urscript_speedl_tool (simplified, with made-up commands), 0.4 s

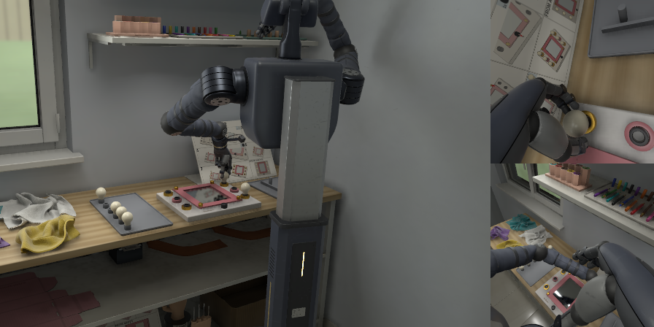R 102 44 1818, -26 87 -42, -85 0 52, 96, tips 15 -12 123, 21 106 124, 4 106 125, -13 107 122, -28 104 102. L -62 668 2065, -7 97 -23, -27 -24 -93, 42, tips 15 -18 124, 24 -75 125, 7 -75 125, -10 -41 64, -22 -39 57. Base. Camera 1503, 1 28 96, 100 -5 0

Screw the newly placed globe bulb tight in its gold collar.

right: speedl(in_tool([0.000, 0.000, 0.000, 0.00, 0.00, 0.00]), a=5)
right: rq_move(0)
right: set_thumb([0.000, 0.000, 0.000])
right: set_index([0.000, 0.000, 0.000])
right: set_middle([0.000, 0.000, 0.000])
right: set_ring([0.000, 0.000, 0.000])
right: set_little([0.000, 0.000, 0.000])
left: speedl(in_tool([-0.001, -0.001, 0.000, 0.00, 0.50, -1.99]), a=5)
left: rq_move(143)
left: set_thumb([0.000, 0.000, 0.000])
left: set_index([0.000, 0.000, 0.000])
left: set_middle([0.000, 0.000, 0.000])
left: set_ring([0.000, 0.001, 0.006])
left: set_little([0.001, 0.001, 0.006])
set_base([0.000, 0.000, 0.000])
